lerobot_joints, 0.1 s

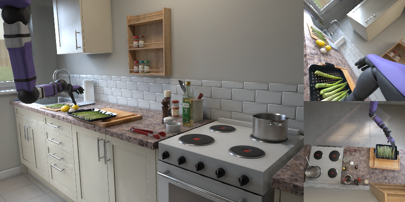R joints -38 -1 99 6 -29 -11, 462 333 1088, 52 20 -83, 63 57 53, 93, tips 15 -10 122, 21 103 119, 4 105 123, -12 104 120, -28 101 99. Torso joints 598. Base. Camera -431 -1297 1345, 70 69 -16, 70 -71 -2
{"j1.pos": -37.6, "j2.pos": -0.6, "j3.pos": 99.0, "j4.pos": 5.9, "j5.pos": -28.5, "j6.pos": -11.4, "grip.pos": 100, "thumb_x.pos": 15.4, "thumb_y.pos": -9.8, "thumb_z.pos": 121.9, "index_x.pos": 21.1, "index_y.pos": 103.5, "index_z.pos": 119.0, "middle_x.pos": 4.0, "middle_y.pos": 104.8, "middle_z.pos": 122.9, "ring_x.pos": -12.5, "ring_y.pos": 103.6, "ring_z.pos": 119.7, "little_x.pos": -28.4, "little_y.pos": 101.3, "little_z.pos": 98.5, "t1.pos": 598.1, "forward.pos": 0.0, "left.pos": 0.0, "turn_left.pos": 0.0}

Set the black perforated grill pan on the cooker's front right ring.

{"j1.pos": -40.6, "j2.pos": -2.7, "j3.pos": 101.2, "j4.pos": 9.5, "j5.pos": -29.1, "j6.pos": -21.7, "grip.pos": 100, "thumb_x.pos": 15.4, "thumb_y.pos": -10.0, "thumb_z.pos": 122.0, "index_x.pos": 21.1, "index_y.pos": 103.7, "index_z.pos": 118.6, "middle_x.pos": 4.1, "middle_y.pos": 105.1, "middle_z.pos": 122.9, "ring_x.pos": -12.5, "ring_y.pos": 105.7, "ring_z.pos": 119.7, "little_x.pos": -28.4, "little_y.pos": 101.5, "little_z.pos": 98.1, "t1.pos": 598.1, "forward.pos": 0.0, "left.pos": 0.1, "turn_left.pos": 0.0}
